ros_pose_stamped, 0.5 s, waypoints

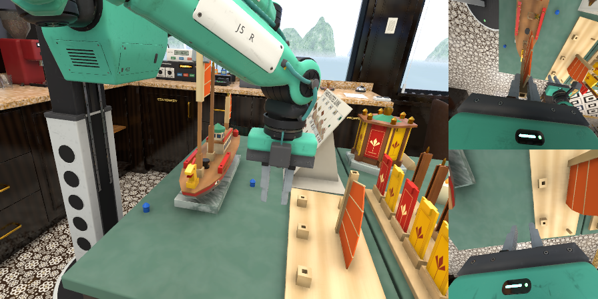R 584 -315 950, 0 0 -100, 100 2 0, 26. L 386 -170 1181, 1 -21 -98, 100 3 0, 15. Base. Camera 586 -742 1200, -22 91 -36, 97 25 4
right_pose: {position: {x: 0.5836, y: -0.3152, z: 0.9504}, orientation: {x: 0.698, y: 0.716, z: 0.001, w: 0.001}}
right_gripper: {position: 0.0256}
left_pose: {position: {x: 0.3858, y: -0.1704, z: 1.1812}, orientation: {x: 0.692, y: 0.714, z: -0.073, w: 0.075}}
left_gripper: {position: 0.0146}
base: {forward: 0.0000, left: 0.0000, turn_left: 0.000}

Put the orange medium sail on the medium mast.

right_pose: {position: {x: 0.5837, y: -0.3151, z: 0.9504}, orientation: {x: 0.698, y: 0.716, z: 0.000, w: 0.002}}
left_pose: {position: {x: 0.3851, y: -0.1689, z: 1.1013}, orientation: {x: 0.692, y: 0.714, z: -0.073, w: 0.076}}
left_gripper: {position: 0.0000}
